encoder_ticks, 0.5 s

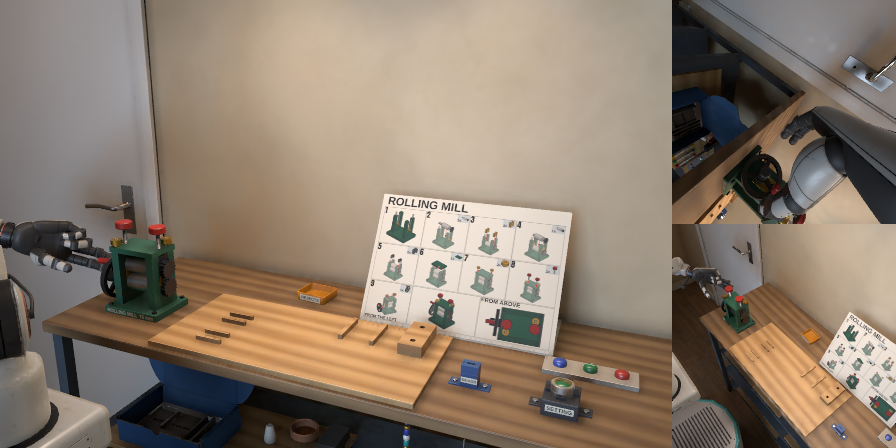R joints -57 60 59 -107 122 -14, 566 342 80, -2 -99 -17, 96 2 -26, 115, tips 21 -2 177, 34 134 178, 9 134 178, -14 57 94, -30 55 84. Torso joints 501. Base. Camera -478 -842 609, 87 41 -28, 43 -90 0
1405,2733,2723,834,3432,1894,115,21,-2,177,34,134,178,9,134,178,-14,57,94,-30,55,84,501,0,0,2048

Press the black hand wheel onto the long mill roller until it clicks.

done
